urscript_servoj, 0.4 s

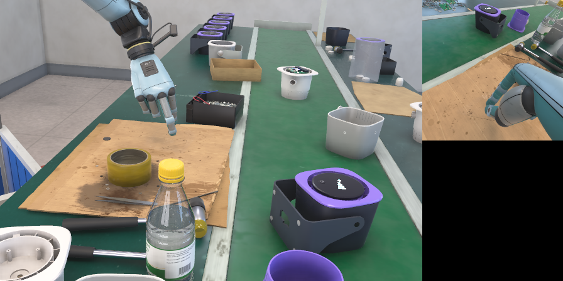R joints -107 -6 39 92 -35 66 149, 206 553 77, -6 32 -94, 94 -30 -16, 14, tips 18 50 146, 20 61 149, 5 104 149, -12 51 67, -26 50 61. Camera 1038 7 448, -71 58 -40, 62 79 5
servoj([-1.8673, -0.1089, 0.6755, 1.5983, -0.6075, 1.1487, 2.6042])
rq_move(223)
set_thumb([0.018, 0.050, 0.146])
set_index([0.020, 0.061, 0.149])
set_middle([0.005, 0.104, 0.149])
set_ring([-0.012, 0.051, 0.067])
set_little([-0.026, 0.050, 0.061])

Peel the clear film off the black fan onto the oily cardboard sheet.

servoj([-1.9309, -0.0482, 0.6953, 1.5625, -0.6294, 1.1628, 2.6865])
rq_move(254)
set_thumb([0.026, 0.091, 0.122])
set_index([0.028, 0.022, 0.124])
set_little([-0.025, 0.049, 0.061])
